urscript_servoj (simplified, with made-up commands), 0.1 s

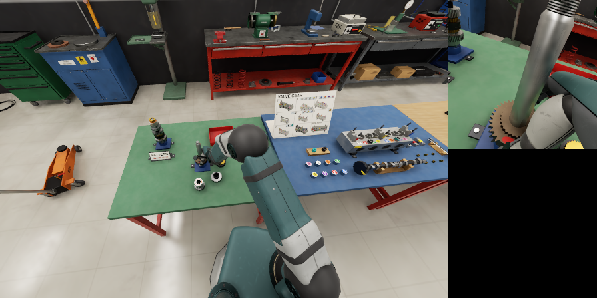R joints -47 53 100 -17 39, 473 488 75, -13 42 -90, 96 29 0, 73, tips 15 3 125, 21 92 127, 4 91 125. Torso joints 696. Base. Camera 11 196 842, 59 19 -79, 30 -95 0
servoj([-0.8167, 0.9246, 1.7421, -0.2929, 0.6808])
rq_move(60)
set_thumb([0.015, 0.003, 0.125])
set_index([0.021, 0.092, 0.127])
set_middle([0.004, 0.091, 0.125])
set_torso([0.696])
set_base([0.000, 0.000, 0.0000])

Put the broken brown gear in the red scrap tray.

rq_move(46)
set_thumb([0.015, -0.003, 0.124])
set_index([0.021, 0.094, 0.125])
set_middle([0.004, 0.086, 0.125])
set_base([0.000, 0.000, -0.0003])
